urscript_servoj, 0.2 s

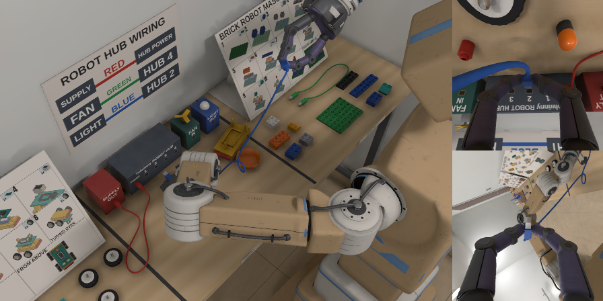R joints 136 16 -94 99 -21 21 -29, 328 134 501, 8 89 -45, -40 -39 -83, 6, tips 0 -11 146, 0 12 146. L joints 92 45 -120 99 -33 -35 45, 538 319 41, 63 1 -77, -3 100 -1, 8, tips 0 12 146, 0 -12 146. Torso joints 487. Base. Camera -134 737 1152, 45 -42 -78, -69 -73 -1
servoj([2.3703, 0.2786, -1.6383, 1.7353, -0.3597, 0.3602, -0.5141]) # right
rq_move(242) # right
set_thumb([0.000, -0.011, 0.146]) # right
set_index([0.000, 0.012, 0.146]) # right
servoj([1.5995, 0.7847, -2.0928, 1.7295, -0.5833, -0.6091, 0.7895]) # left
rq_move(238) # left
set_thumb([0.000, 0.012, 0.146]) # left
set_index([0.000, -0.012, 0.146]) # left
set_torso([0.487])
set_base([0.000, 0.000, 0.0000])

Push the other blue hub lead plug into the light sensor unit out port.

rq_move(255) # right
set_thumb([0.000, 0.000, 0.141]) # right
set_index([0.000, -0.005, 0.138]) # right
servoj([1.5998, 0.7852, -2.0927, 1.7303, -0.5818, -0.6098, 0.7884]) # left
rq_move(255) # left
set_thumb([0.000, -0.012, 0.133]) # left
set_index([0.000, 0.023, 0.124]) # left
set_base([0.000, 0.000, 0.0001])
